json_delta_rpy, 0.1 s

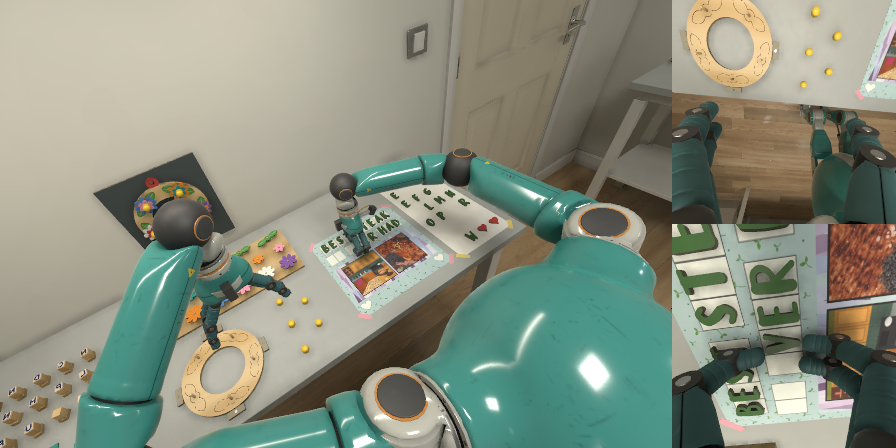R 564 -4 2, -1 0 -100, -99 12 1, 33, tips 0 -26 130, 12 24 131, -12 23 130. L 385 339 235, 0 -1 -100, 0 -100 1, 126, tips 0 75 145, 12 -74 147, -12 -74 147. Base. Camera 10 298 717, 66 -30 -69, -55 -82 -17

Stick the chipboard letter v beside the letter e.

{"right": {"position": {"x": -0.1, "y": 0.0, "z": 1.5}}}
